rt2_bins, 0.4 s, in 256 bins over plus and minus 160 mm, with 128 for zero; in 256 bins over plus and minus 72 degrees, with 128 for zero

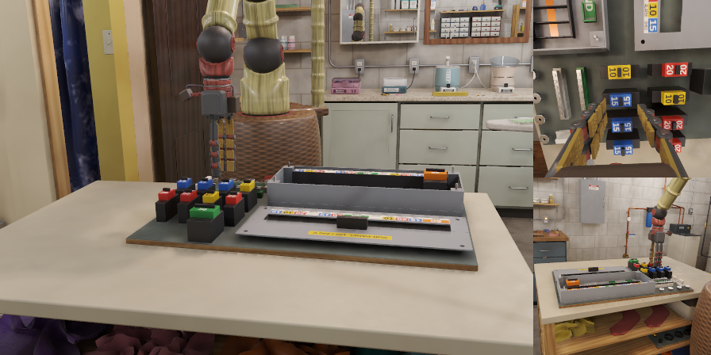R 574 -178 112, 0 -1 -100, 92 -39 0, 52. Camera 1852 -234 410, -96 12 -25, 13 99 -3

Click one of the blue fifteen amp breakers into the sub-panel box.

0 128 130 108 129 128 128 188
